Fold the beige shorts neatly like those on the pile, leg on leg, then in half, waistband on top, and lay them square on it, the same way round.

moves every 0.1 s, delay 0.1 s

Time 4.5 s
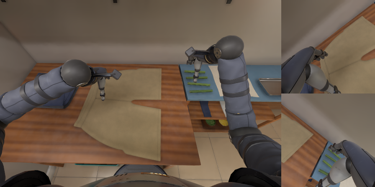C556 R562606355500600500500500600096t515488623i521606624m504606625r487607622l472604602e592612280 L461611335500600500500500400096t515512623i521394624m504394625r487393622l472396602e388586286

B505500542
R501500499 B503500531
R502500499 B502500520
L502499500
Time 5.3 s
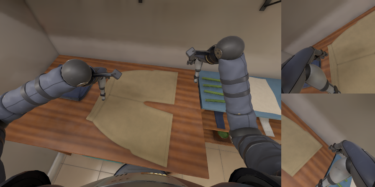C556 R563606355500600500500500600096t515488623i521606624m504606625r487607622l472604602e592612280 L462611336500600500500500400096t515512623i521394624m504394625r487393622l472396602e388586286

hold
R500502506t500503501i500498501m500499500r500499500l500499500 L499501507500501500500t500497501i500502501m500501500r500501500l500501500
R500504511500501500500t500508502i500496501m500498500r500497500l500498501 L498503515500502500500t500492502i500504501m500502500r500503500l500502501
R500505515500502500500t500503501i500498500m500499500 L497504521500502500500t500497501i500502501m500501500
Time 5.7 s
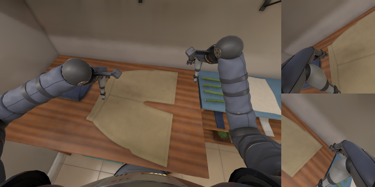C556 R563607357500600500500500600096t515489623i521605625m504606625r487606622l472603603e592612280 L461611338500600500499500400096t515511624i521395625m504394625r488394622l472397603e388586287

R500506518500502500500t500512503i500493502m500494501r500497500l500498501 L496505524500502500500t500488503i500507502m500506501r500504500l500502501
R500506520500502500500t500501500i500498500m500499500r500498500 L496505526500503500500t500499500i500502500m500501500
R500507520500502500500i500497500m500497500r500496500l500499501 L496505527500503500500t500493501i500505501m500502500r500504500l500503502
R500507522501502500500t500498500i500499500m500501500l500498501 L495506529501503500500t500503498i500500499m500502499l500499500
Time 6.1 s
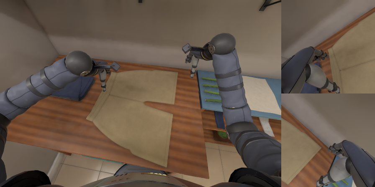C556 R563610365500600499503501600088t515497626i521599626m504602626r488602622l472601604e590610283 L460613349500600499495499400088t515502626i521401626m504398626r488398622l472399604e389586288

R500508523501502500500t500509501i500494501m500497500r500495500l500496502 L495506531501504500500t500497501i500502501m500502500r500504500l500503502
R500508524500502500500t500502500i500498500m500496500r500497500l500499501 L495506533500504500500t500484501i500509501m500506500
R500509525500502500500t500500499i500497500r500496500l500498501 L495506534500504500500t500498499i500503499r500505500
R500508525501503500500t500497498i500499499m500496500r500497500l501500500 L494507534501504499500t500504498i500500499m500505500l500503502
